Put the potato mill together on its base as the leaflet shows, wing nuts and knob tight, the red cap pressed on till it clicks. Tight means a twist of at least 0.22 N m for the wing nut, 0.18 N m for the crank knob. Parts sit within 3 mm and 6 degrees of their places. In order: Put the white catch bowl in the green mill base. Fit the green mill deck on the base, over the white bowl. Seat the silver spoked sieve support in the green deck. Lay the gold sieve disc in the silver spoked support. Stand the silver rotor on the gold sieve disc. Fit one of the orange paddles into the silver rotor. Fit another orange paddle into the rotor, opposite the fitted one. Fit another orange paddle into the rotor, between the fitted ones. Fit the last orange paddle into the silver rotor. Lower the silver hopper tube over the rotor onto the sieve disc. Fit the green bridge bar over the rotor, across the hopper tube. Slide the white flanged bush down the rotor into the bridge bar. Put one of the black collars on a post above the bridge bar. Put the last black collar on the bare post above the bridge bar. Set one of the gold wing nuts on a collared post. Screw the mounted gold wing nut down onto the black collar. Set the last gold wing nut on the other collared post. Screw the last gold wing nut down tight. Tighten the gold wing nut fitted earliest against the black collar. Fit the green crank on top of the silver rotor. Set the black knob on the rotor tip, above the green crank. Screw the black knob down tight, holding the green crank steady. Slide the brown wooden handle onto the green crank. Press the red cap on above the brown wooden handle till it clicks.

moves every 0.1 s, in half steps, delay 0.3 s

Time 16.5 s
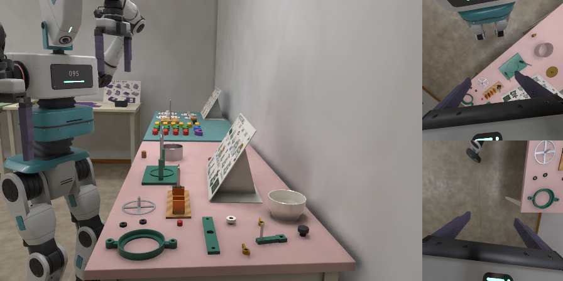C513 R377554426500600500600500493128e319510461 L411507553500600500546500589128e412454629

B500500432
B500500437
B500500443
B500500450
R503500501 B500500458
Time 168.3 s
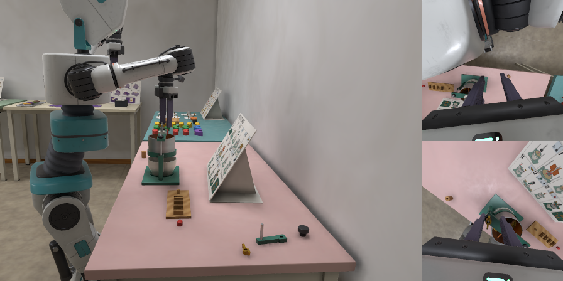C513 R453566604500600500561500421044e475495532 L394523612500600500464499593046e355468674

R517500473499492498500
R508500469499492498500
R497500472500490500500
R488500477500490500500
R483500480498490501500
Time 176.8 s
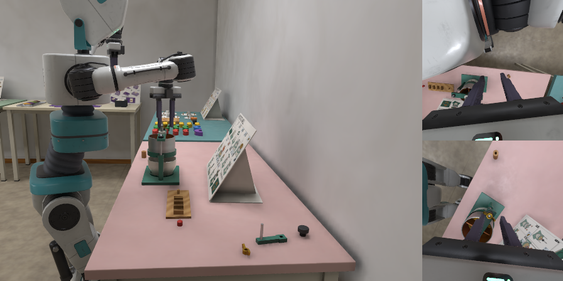C513 R452567604501600499586500551043e475501533 L395523612500600501464499593046e355468674

R502500529502492499500
R503500519502496499500
hold
hold
hold
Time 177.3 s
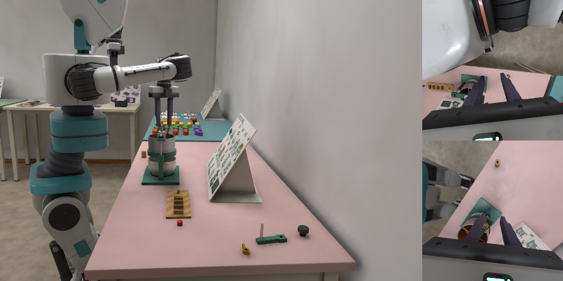C513 R449567612500600500581500558044e472501540 L394523612500600501464499593046e355468674

R503500501500500500503
hold
hold
hold
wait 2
R500488500
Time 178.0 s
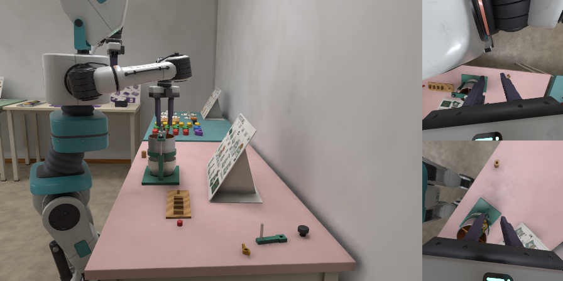C513 R449567613500600500581500558047e472502541 L394523612500600501464499593046e355468674

R499466498
R506458490
R518466475
R534478453500502500500
R549490429501504502500
R559502410501504502500
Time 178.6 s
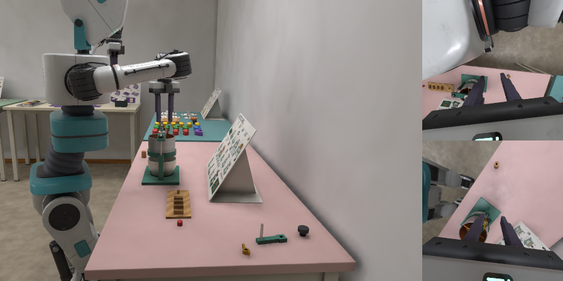C513 R450561612500600500581500559047e472499540 L394523612500600500464499593046e355468674

R562512399498506501500
R562516395497506499500
R559520394497506499500
R555524394498506501500e502512388
R552526393498506501500
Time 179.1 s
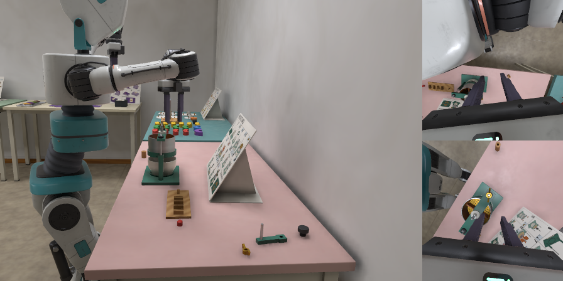C513 R463559591500600501583500555047e480499518 L395523612500600500464500593046e355468674

R550524392498506501500
R549528391498506501500
R547528392499506498500
R544530391497506499500
R544530391498508501500
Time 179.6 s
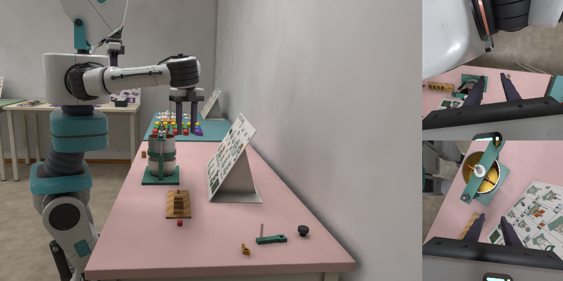C513 R477565565500600501586500551047e479505486 L394523612500600500464500593046e355468674

R544530391498508501500
R544530391499506498500
R542532392499506498500
R542532392498508501500
R544532391498508501500
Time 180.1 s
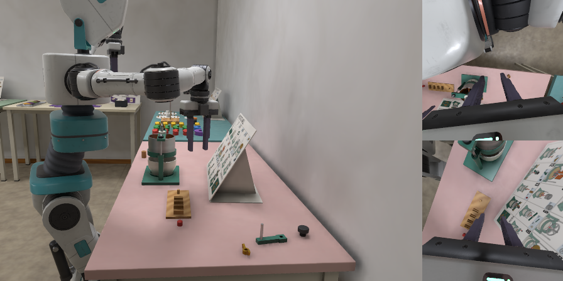C513 R492574531499600501589500545047e468511460 L394523612500600500464500593046e355468674

R544532391499506498500
R544534391499506498500
R544534391497506499500
R545532393499506498500
R545532393499506498500
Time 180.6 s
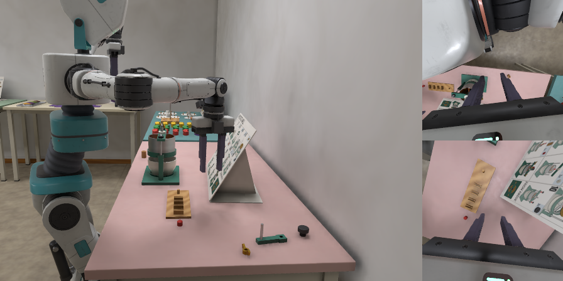C513 R503582504499600501592500540047e454515444 L394523612500600500464500593046e355468674

R544534391
R543536393499504498500
R544538395499506498500
R543542401
R537544411497502499500e529504521
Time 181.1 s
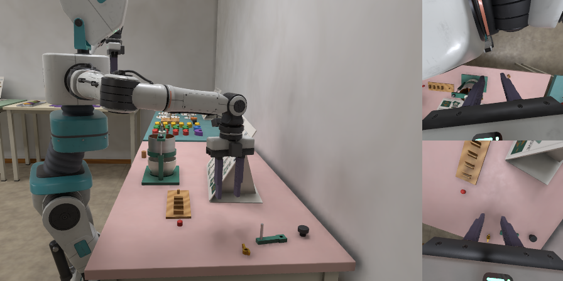C513 R517592470500600501594500535047e448516440 L394523612500600500464500593046e355468674

R530542432499502498500e529506521
R521536458499502498500e524508519
R512528480
R507518492
R501512497
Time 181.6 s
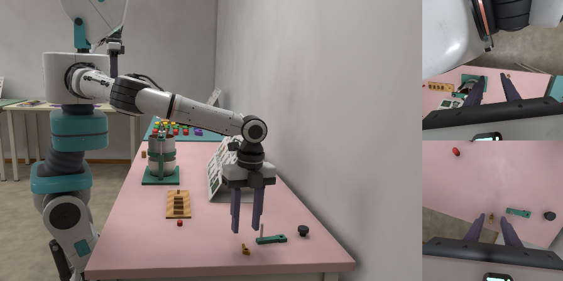C513 R527604445499600501595500531047e454518445 L395523612500600500464500593046e355468674

R502508499
hold
hold
hold
hold
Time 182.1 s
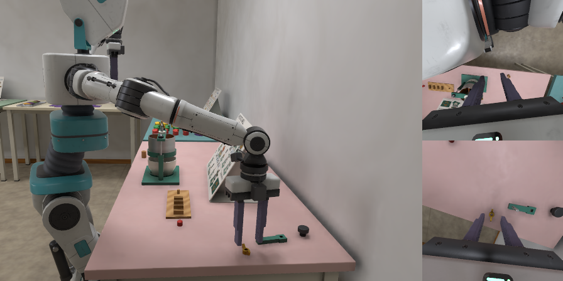C513 R528609441500600500595500531047e457519447 L394523612500600501464499593046e355468674

R495518503
R491536505
R495534503500498500500
R498524501500498500461
R500512500
R500504500
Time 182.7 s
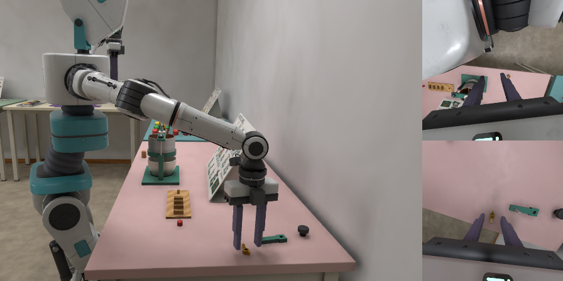C513 R528613442500600500595500531047e457520447 L394523612500600500464499593046e355468674

hold
hold
hold
hold
hold
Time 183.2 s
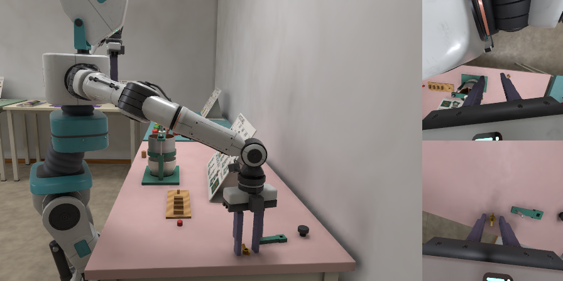C513 R527616442500600500595500532028e457521448 L394523612500600500464499593046e355468674

R500498500
R497478504
R493456513
R478444536
R462440561
R452442580
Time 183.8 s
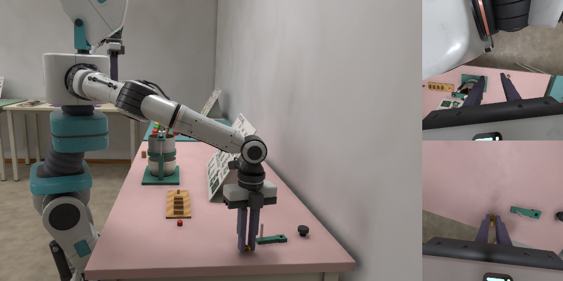C513 R527613443500600500595500532017e457521447 L395523612500600501464499593046e355468674

R444448591
R440452597
R440454600502498504500
R438456601
R438456601
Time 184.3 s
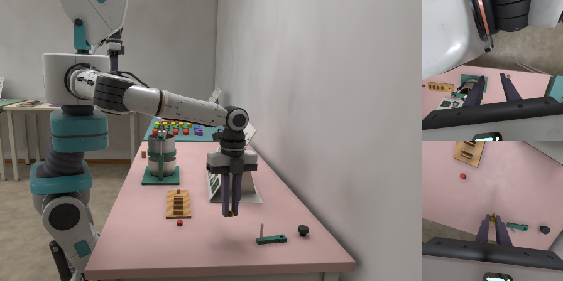C513 R515597462501600499595499532017e445516438 L394523612500600501464499593046e355468674

R440456602
R440456602501498502500
R439458602
R439460602
R439460602502498504500e547490534 Le498500501
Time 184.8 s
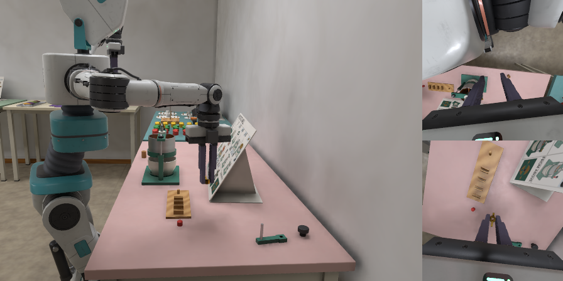C513 R500586487501600499595499533017e443515437 L394523612500600501464499593046e355468674

R439460602e554482542
R439460602
R437462603501498502500
R437462603
R439460602
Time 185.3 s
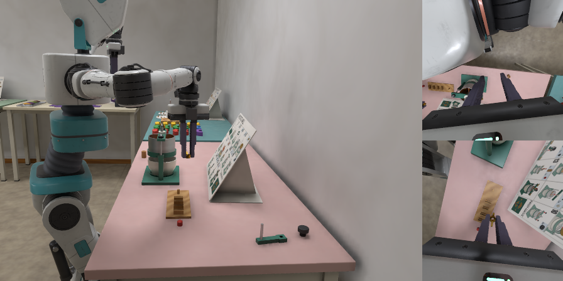C513 R481573517501600500594500534017e455513445 L394523612500600501464499593046e355468674

R439462602
R438464601e550460607
R442470596
R448480586501498502500
R462496565
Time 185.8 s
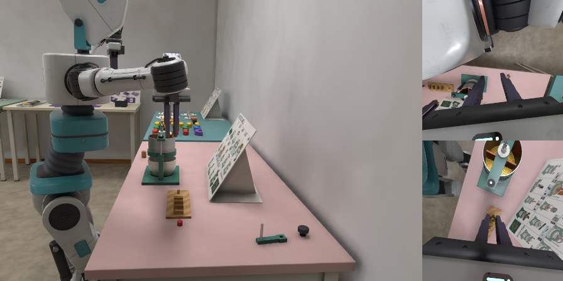C513 R464562545501600499594500535017e473506469 L394523612500600501464499593046e355468674

R475510543
R488514520503500501500
R495512507
R499510503
R501506502
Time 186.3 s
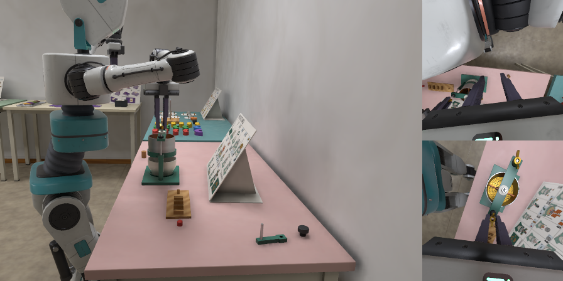C513 R453560563500600499593500536017e480500493 L394523612500600501464499593046e355468674

hold
R500500500
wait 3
R500502500
R500506500
R500508500
R500510500
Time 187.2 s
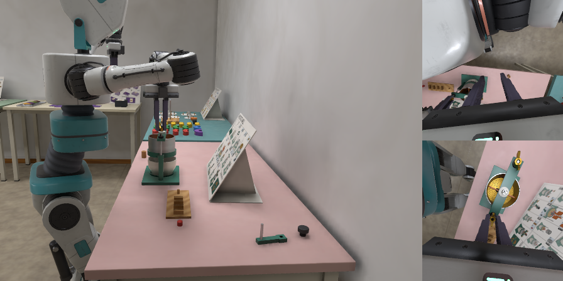C513 R453562564500600500593500536017e480501494 L394523612500600500464499593046e355468674

R500510500
R500510500
R500510500
R500510500
R500508500
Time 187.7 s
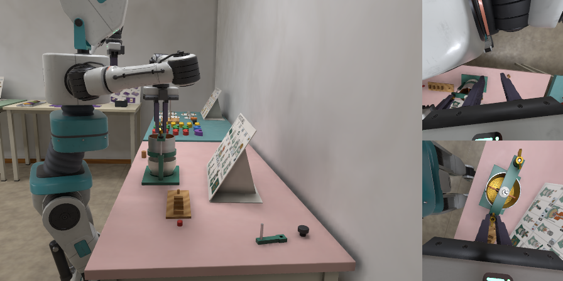C513 R453564564500600500593500536017e481502494 L394523612500600500464499593046e355468674

hold
hold
R500504500500538500500
R500504500500578500500e498488496
R500504500500590500500
R500504500500592500500
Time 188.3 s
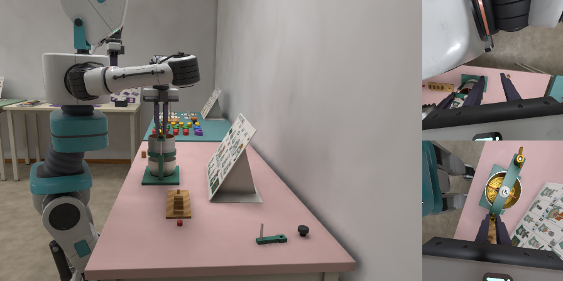C513 R453566564500600500593500536017e481503494 L394523612500600501464499593046e355468674

R500504500500592500500
R500504500500586500527
R500504500500554500500e497490499
hold
hold
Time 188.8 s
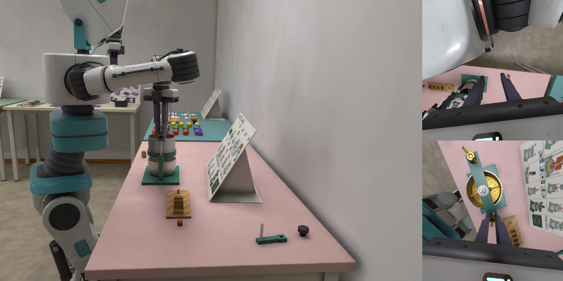C513 R453566564500600500590500457017e480500493 L394523612500600501464499593046e355468674

hold
hold
hold
R506496494
R516494492
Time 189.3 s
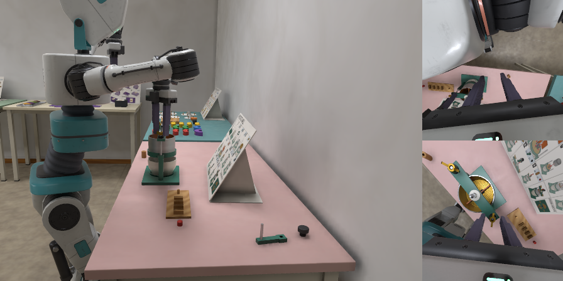C513 R453566564500600500578500437044e480499493 L394523612500600500464499593046e355468674

R519496501500496500500
R519498515500492500500
R524500519500492500500
R529500512500492500500
R530500500500490500500
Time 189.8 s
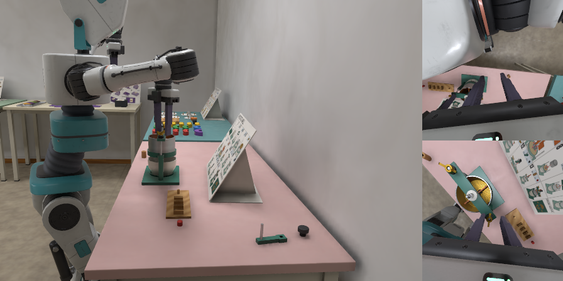C513 R455566563500600500578500438044e480499492 L394523612500600501464499593046e355468674

R528500490502490499500
R526500480501492497500
R515500472499492498500
R501500472500490500500
R491500475500490500500
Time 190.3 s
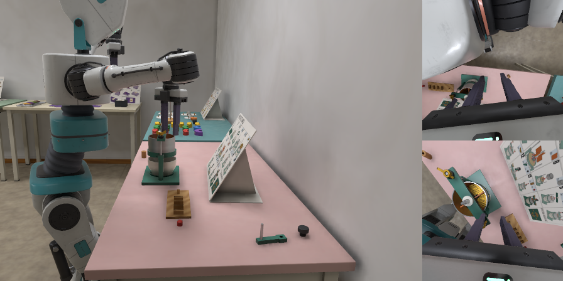C513 R462565565499600500584501445044e480500491 L394523612500600500464499593046e355468674

R488502477500492500500
R487502475498492501500
R483500477498490501500
R479500482500490500500
R474500493500490500500
